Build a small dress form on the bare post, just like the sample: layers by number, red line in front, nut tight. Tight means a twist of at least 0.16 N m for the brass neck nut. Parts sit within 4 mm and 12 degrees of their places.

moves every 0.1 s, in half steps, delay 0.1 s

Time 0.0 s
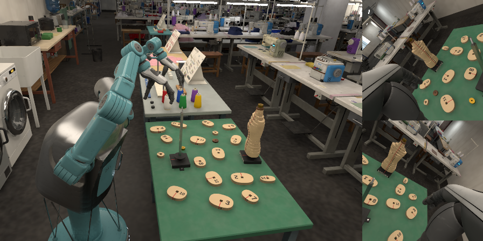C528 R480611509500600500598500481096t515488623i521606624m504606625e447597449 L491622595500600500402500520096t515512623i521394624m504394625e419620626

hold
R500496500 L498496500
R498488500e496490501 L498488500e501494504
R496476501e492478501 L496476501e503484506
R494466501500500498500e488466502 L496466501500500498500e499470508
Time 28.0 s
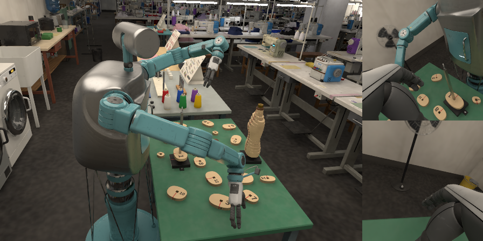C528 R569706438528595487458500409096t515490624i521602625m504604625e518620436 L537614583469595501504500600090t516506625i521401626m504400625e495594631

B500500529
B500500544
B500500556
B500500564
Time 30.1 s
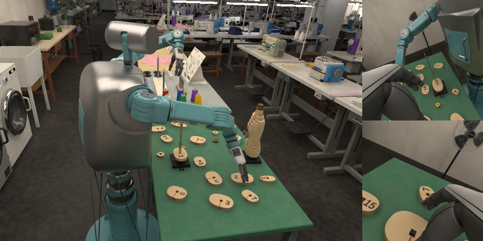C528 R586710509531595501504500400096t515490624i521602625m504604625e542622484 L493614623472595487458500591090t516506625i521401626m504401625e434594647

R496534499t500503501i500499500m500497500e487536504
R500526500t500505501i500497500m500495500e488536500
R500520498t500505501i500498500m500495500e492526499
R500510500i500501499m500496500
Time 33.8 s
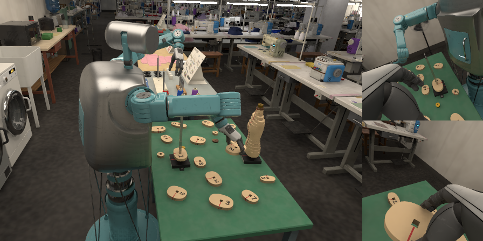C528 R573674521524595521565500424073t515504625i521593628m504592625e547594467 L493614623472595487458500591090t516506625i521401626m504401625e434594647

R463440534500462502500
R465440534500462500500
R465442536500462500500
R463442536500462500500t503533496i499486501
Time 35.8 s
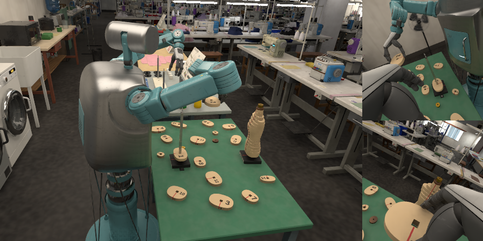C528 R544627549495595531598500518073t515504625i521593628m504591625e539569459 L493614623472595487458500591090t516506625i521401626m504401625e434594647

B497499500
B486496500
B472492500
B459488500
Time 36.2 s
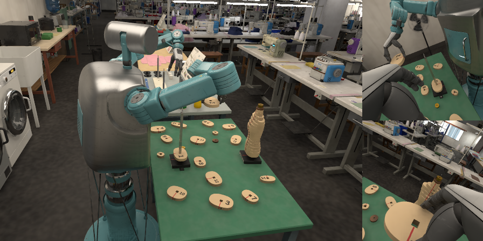C528 R540627545494595530598500518073t515504625i521593628m504591625e535569455 L489615620472595487458500591090t516506625i521401626m504401625e429594643

B450485500
B445483500
B446484500
B451485500
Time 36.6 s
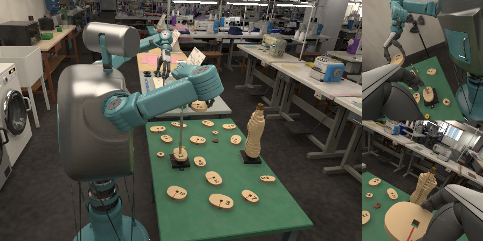C528 R521627528495595531598500518073t515504625i521593628m504591625e517569439 L471614603472595487458500591090t516506625i521401626m504401625e412594627

B459488500
B472492500
B487496500
hold
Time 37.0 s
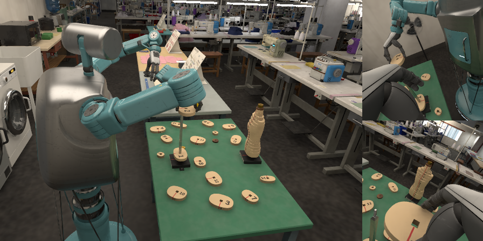C528 R510626519495595531598499518073t515504625i521593628m504591625e507569430 L460614594473595487458500591090t516506625i521401626m504401625e401594618

hold
hold
hold
hold
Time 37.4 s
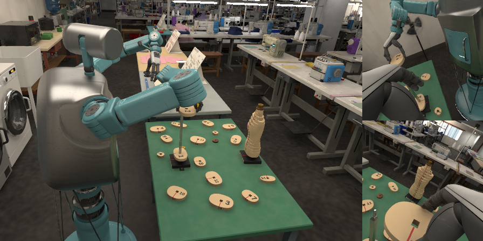C528 R511627520495595531598500518073t515504625i521593628m504591625e507569430 L461614595472595487458500591090t516506625i521401626m504401625e402594618

hold
R494502533
R488502567
R483502585
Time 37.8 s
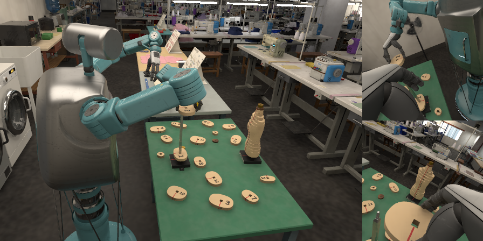C528 R510627526494595531598500518073t515504625i521593628m504591625e507569437 L461614594472595487458500591090t516506625i521401626m504401625e402594618

R486504581i499488501m501487499
R488504563
R491506543
R495510524
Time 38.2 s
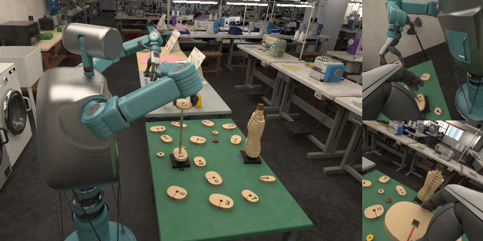C528 R508628540494595530598500518073t515504625i520593628m504591625e506570451 L461614595472595487458500591090t516506625i521401626m504401625e402594618

R498516512
R500524502
R500534500
R500538500
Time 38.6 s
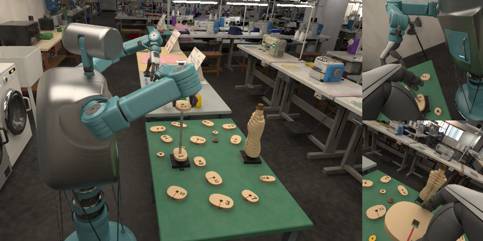C528 R507633541495595531598500518073t515504625i520593628m504591625e506572453 L461614595472595487458500591090t516506625i521401626m504401625e402594618

R500538500e503514510
R500538500e503512506
R500540500
R500552500
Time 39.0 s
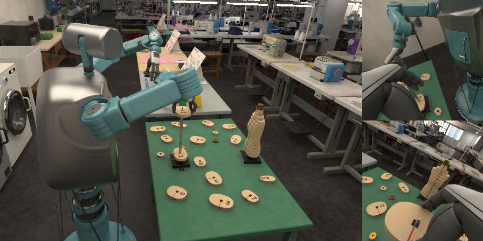C528 R507641541495595531598500518073t515504625i520593628m504591625e507576455 L461614595472595487458500591090t516506625i521401626m504401625e402594618

R500566500
R500586500
R500602500
R500610500
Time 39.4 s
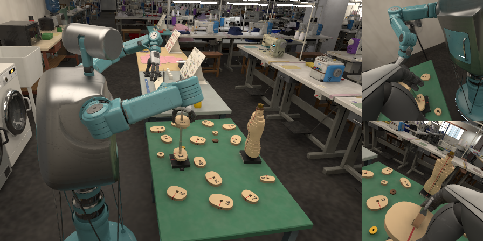C528 R507658541494595531598500518073t515504625i520593628m504591625e509586459 L461614595472595487458500591090t516506625i521401626m504401625e402594618

R500610500
R500608500
R500608500
R500604500e495590509
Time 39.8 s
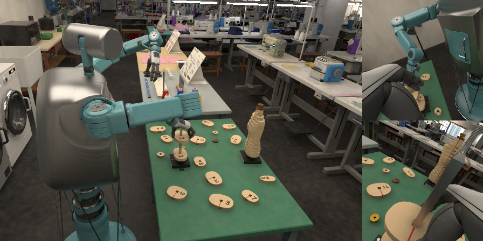C528 R507681541494595531598500518073t515504625i520593628m504591625e510601463 L461614595472595487458500591090t516506625i521401626m504401625e402594618

R500596500
R500572498
R500548500
R500528500
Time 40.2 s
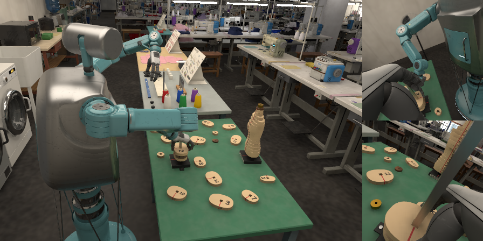C528 R507697541494595531598500518073t514504625i520593628m504591625e508614464 L461614595472595487458500591090t516506625i521401626m504401625e402594618

R500518500
R500512500
R500508500
R500504500
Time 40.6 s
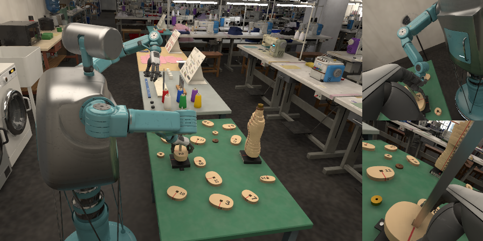C528 R507700541495595531598500518073t514504625i520593628m504591625e508616464 L461614595472595487458500591090t516506625i521401626m504401625e402594618

hold
hold
R500504500t501517500i500494501m500493500 L517502492500496500500t500504499i500496499m500496500
Rt501500500i500501500m500499500 L534504486500490500500
Rt500499500m500501500 L540504485500480500500
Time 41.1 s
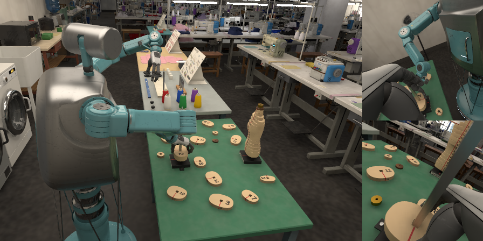C528 R508700541495595531598500518075t515503625i520593628m504592625e508617464 L464614593473595486455500589095t515508624i521398625m504398625e404594618

Rt500499500i500502500m500502500 L536500488500468500500i500499500
Rt500499500m500502500 L534498488500462500500
Rt500498500m500503500 L534496490500460500500
Rt500489499i500505499m500511500 L534496488500460500500
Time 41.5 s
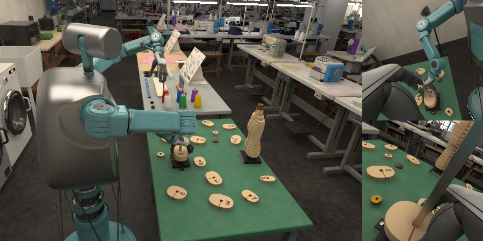C528 R507700541495595531598500518079t515500625i520595627m504594625e507617464 L472614590476595480434500575096t515510624i521397625m504397625e403594618

R500498498t500488499i500509498 L534496490500460498500
R502482488t500491499i501512497 L534496490500460498500
R505464474i501507498 L534498490500460500500
R510454453 L534498488500460500500e490490501
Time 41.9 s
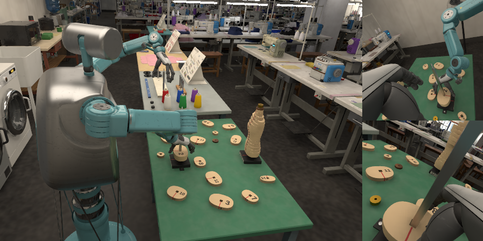C528 R508697539495595531598500518096t515489623i521605625m504604626e509614462 L479614588483595474415500553096t515510624i521397625m504397625e402593618

R514452433 L534500486500460498500e490488501
R518446422500498500500i500501500 L532502484500460498500
R520442418500496500500 L530508484500460500500
R523436416498494500500 L528512485500460500500
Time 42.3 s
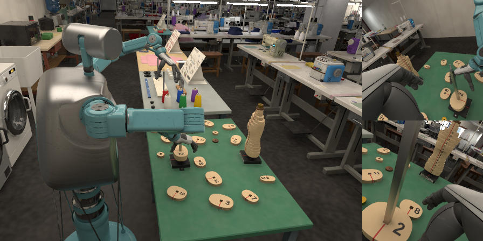C528 R511686524495595531598499519096t515489623i521605625m504604625e514604446 L487614585491595470404500527096t515510624i521397625m504397625e400591618

R523436416498494502500i500499500 L524518485500460500500
R524436418500494502500 L518524482500460498500
R526436419500494502500i500501500e485462383 L512528481500460498500
R524436418500492500500e474480374 L506528485500464500500
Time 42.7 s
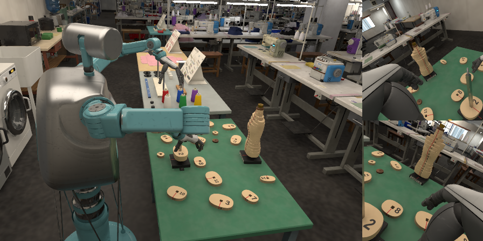C528 R516672506493595531597500523096t515489623i521600626m504604625e513594423 L491619581501595469400500498096t515510624i521397625m504397625e399591618

R524434418498492500500e463486374 L503524488500472500500
R527436417498494500500 L501514492500484500500
R526436419500494500500
R524436418500494502500
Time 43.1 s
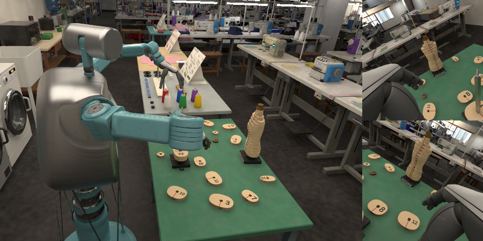C528 R522659489492595530596499528096t515489623i521603625m504604625e504591397 L492622580505595470401500485096t515510624i521397625m504397625e399591618

R524436418500494502500e430514400 L500500500
R522436418500492500500e427524410 Le500498502
R523436416498492500500
R522436418498492500500
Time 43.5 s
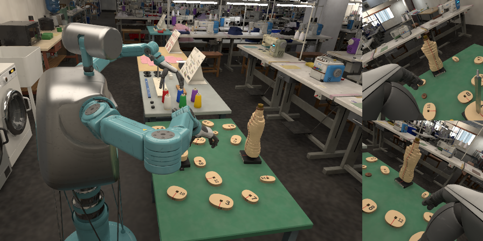C528 R526645472490595530594500533096t515489623i521603625m504604625e488594378 L492622579505595470401500485096t515510624i521397625m504397625e399591618

R522436418498494500500
R522434418498494500500
R520434418500492500500
R520434422500492500500
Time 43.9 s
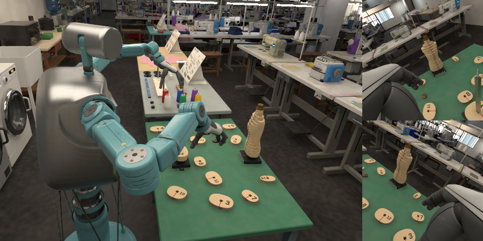C528 R531631454489595529593499537096t515489623i521603625m504604625e477601369 L492622580505595470401500485096t515510624i521397625m504397625e399591618

R519436426498494500500
R516440434498494502500
R513446443
R511458457500496500500
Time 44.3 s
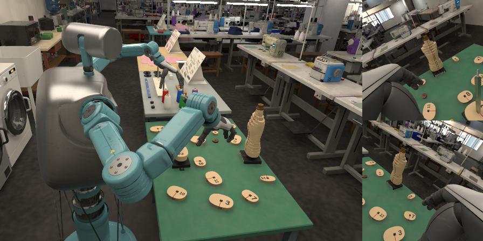C528 R534619440487595529591500541096t515489623i521603625m504604625e473603367 L492622580505595470401500485096t515510624i521397625m504397625e399591618

R508468469
R504482482498498500500
hold
hold
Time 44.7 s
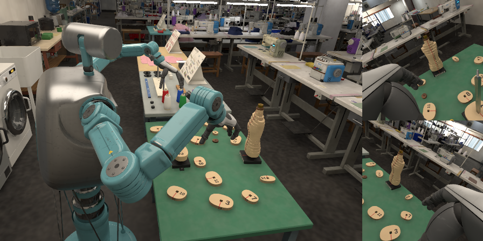C528 R535614436487595528590500543096t515489623i521603625m504604625e473602367 L491622580505595470401500485096t515510624i521397625m504397625e399591618

R502500500
hold
B500499496
B500496486
B500491472
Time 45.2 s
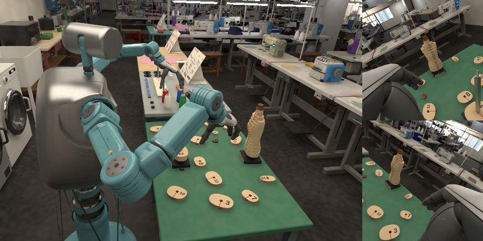C528 R535614433487595528591500541096t515489623i521603625m504604625e471602366 L493622578504595470401500487096t515510624i521397625m504397625e401591618

B500486457
R501502496 B499482445
B498479436
B498477431
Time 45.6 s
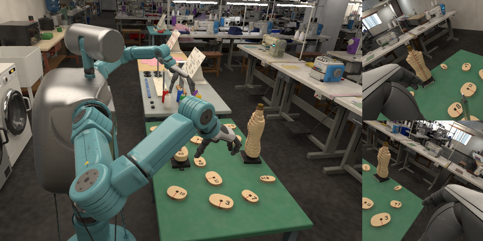C528 R528614405492595530597500526096t515489623i521603625m504604625e455602349 L510622554499595469400500502096t515510624i521397625m504397625e425591609

B498477429
B498477430
B498479435
B498482443
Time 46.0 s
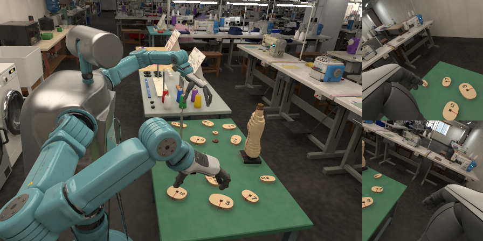C528 R512614370498595531600500505096t515489623i521603625m504604625e428602330 L525622520493595470403500523096t515510624i521397625m504397625e454591591

B499486455
B499490468
B500494483
hold
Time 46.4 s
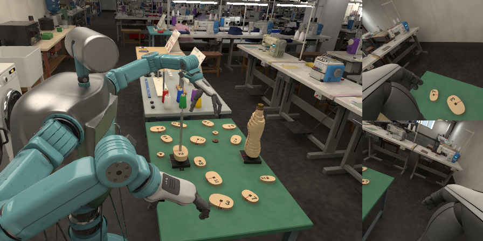C528 R501614354502595531600500495096t515489623i521603625m504604625e414602323 L530622502490595471406500533096t515510624i521397625m504397625e466591580

hold
hold
hold
hold
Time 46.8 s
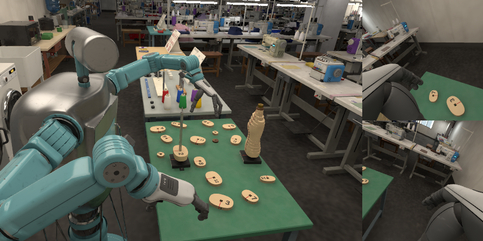C528 R501614355502595531600500495096t515489623i521603625m504604625e414602324 L530622502490595471406500533096t515510624i521397625m504397625e466591580

hold
hold
L503520490500490500500
L507542479500478500500
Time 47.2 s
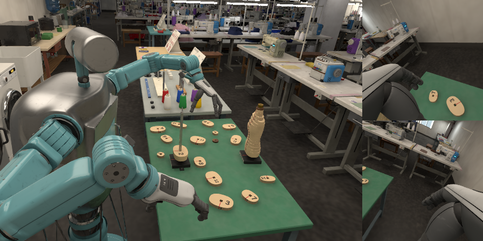C528 R501614355502595531600500495096t515489623i521603625m504604625e414602323 L530623502491595471405500531096t515510624i521397625m504397625e467591580

L512560469500470500500
L514566468500464500500
L516570466500462500500
L519572464500462498500
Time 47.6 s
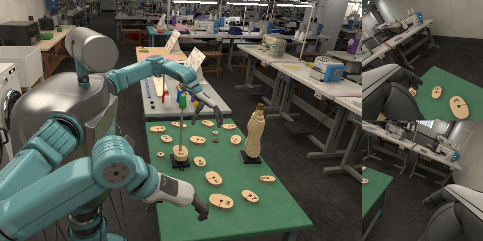C528 R501614355501595531600500495096t515489623i521603625m504604625e414602323 L533637495497595469400500507096t515510624i521397625m504397625e473594575

L521572464500462498500
L523572465500460500500e549522448
L525570465500460500500e550524442
L525570463500462498500e548530436
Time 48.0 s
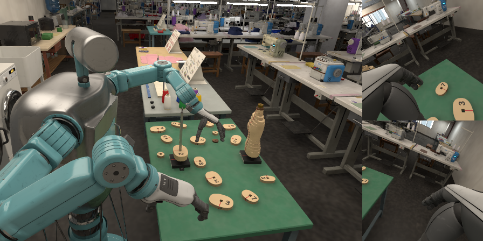C528 R501614355501595531600500495096t515489623i521603625m504604625e414602323 L538652487506595470402500479096t515510624i521397625m504397625e483599565

L525570465500462500500
L527570465500460500500
L526572467500460498500
L524572467500462498500
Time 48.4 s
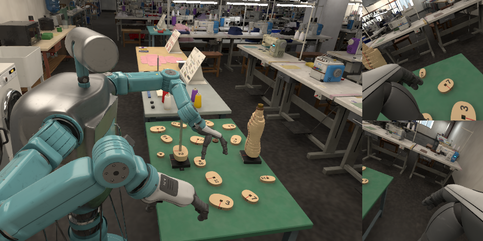C528 R501614355502595531600500495096t515489623i521603625m504604625e414602323 L544667480514595473412500453096t515510624i521397625m504397625e491608550

L524572469500462500500e522544420
L524572469500462500500e516542417
L522574471500462498500e511546417
L519576474500462498500
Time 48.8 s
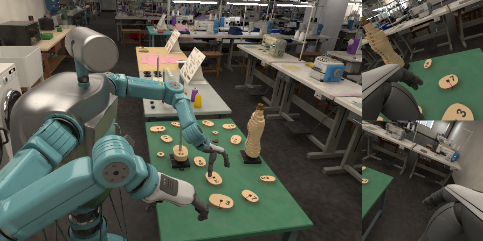C528 R501614355501595531600500495096t515489623i521603625m504604625e414602323 L550682474521595477428500431096t515510624i521397625m504397625e495618533

L519578478500462498500
L515578480500462500500
L510578485500464500500
L507572489500466498500
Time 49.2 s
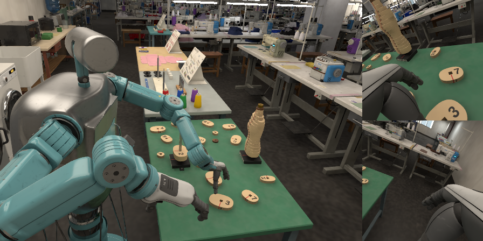C528 R501614355501595531600500495096t515489623i521603625m504604625e414602323 L553698470526595484450499414096t515510624i521397625m504397625e493629515

L505560493500472498500
L503546494500478500500
L500526498500488500500
L498510500
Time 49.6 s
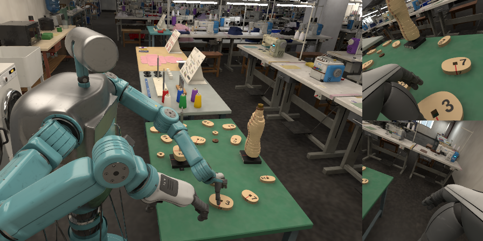C528 R501614355501595531600500495096t515489623i521603625m504604625e414602323 L554708469528595489464500407096t515510624i521397625m504397625e488635502

L500502502
hold
hold
L496508498500502500500e494512499
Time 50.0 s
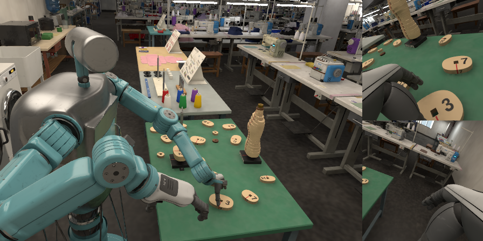C528 R501614355502595531600500495096t515489623i521603625m504604625e414602323 L554709469529595489464500407096t515510624i521397625m504397625e488635503

L492516497500504500500e490520501
L494526499e487522494
L498528500t500494501i500504500m500503500
L500526500i500506500m500505500
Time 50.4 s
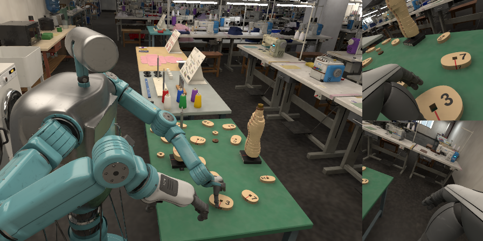C528 R501614355501595531600500495096t515489623i521603625m504604625e414602323 L553713469528595488463500407096t515509624i521398625m504397625e485639501

L500518500i500505500m500505500
L500510500t500493501i500503501m500502500
Lt499500500i500500501m500502500
Li501500500
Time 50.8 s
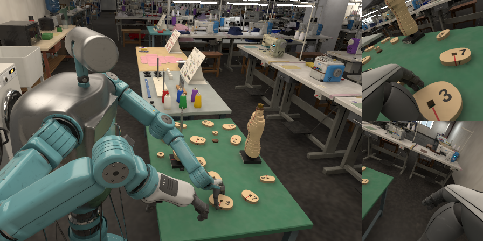C528 R501614355502595531600500495096t515489623i521603625m504604625e414602323 L553715469529595489463500407084t515502625i521403626m504401625e484640499

L500504500t500500499i500501499m500504500
Lt500497500i500502500m500506501
Lt500496500i500504500m500506501
Lt500495500i500505500m500506501
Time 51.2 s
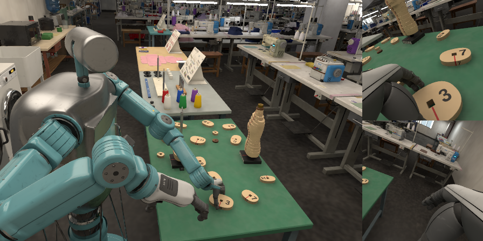C528 R501614355502595531600500495096t515489623i521603625m504604625e414602323 L553715469529595489463501407082t515501624i521405626m505403625e484640499

Li500504500
Lt500496500i500504500m499505500
Lt500501500i500499500m499505500
Lm499505500
Lm500505500
Lm500506501
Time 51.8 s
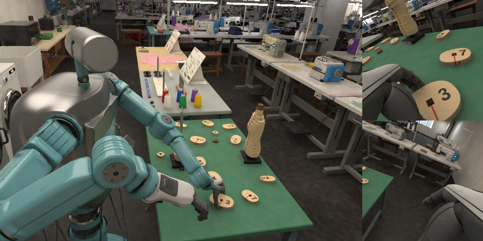C528 R501614355502595531600500495096t515489623i521603625m504604625e414602323 L553715469529595489463501407077t515499624i521407626m505408625e484640499

hold
Lm500505501
hold
L498504498m499505500
Lt500488501i500507501m499504500
Lt501475499i499516500m499508499
Lt502464497i499522500m500512499
Li499521499
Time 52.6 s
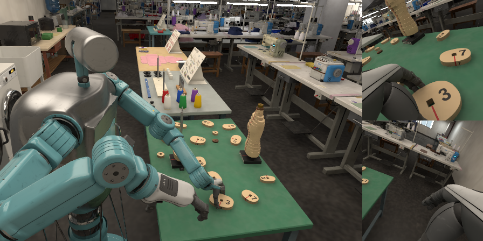C528 R501614355502595531600500495096t515489623i521603625m504604625e414602323 L553715469529595489462501407071t515496625i521409626m504410625e484640499

Lt502467496i499522499m500514499
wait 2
L498482498
L498456498
L498426498500506500500
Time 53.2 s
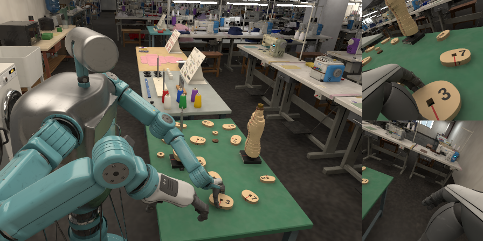C528 R501614355501595531600500495096t515489623i521603625m504604625e414602323 L553711468529595488462500407071t515496625i521409626m504410625e486639502

L493410495500516500500
L484402486500524500500
L475398477500528500500e527452556
L464400467500532502500e523450541
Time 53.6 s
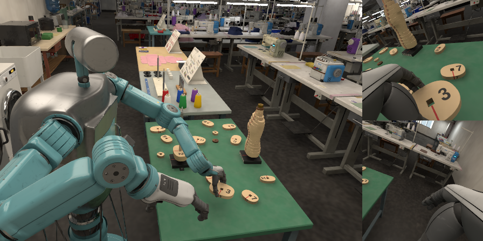C528 R501614355501595531600500495096t515489623i521603625m504604625e414602323 L549691466527595484449500414071t515496625i521409626m504410625e492631515

L456406462500532502500e518454531
L453410458500532502500t500467496i500522499e514458518
L449412453500532500500e513460510
L448414451500532500500e512460502
